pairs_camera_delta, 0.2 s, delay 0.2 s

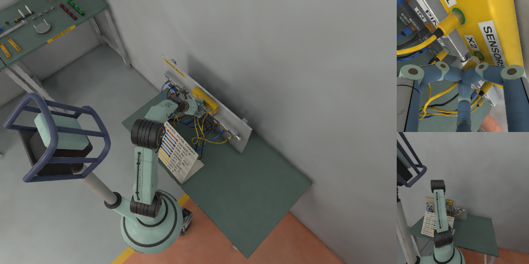R 12 -139 1417, 57 -1 82, 81 17 -56, 1, tips 0 -9 133, 6 3 129, -7 7 133. Base. Camera 2278, -2 -43 -90

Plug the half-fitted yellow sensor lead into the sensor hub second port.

position x=+10 y=-10 z=+3 rotation rx=+1.9 ry=+1.5 rz=-1.6 grip=-1 thumb thumb_x=+0 thumb_y=+8 thumb_z=-5 index index_x=-5 index_y=-3 index_z=-4 middle middle_x=+12 middle_y=-9 middle_z=-10 | base forward=+0 left=+0 turn_left=+0.0
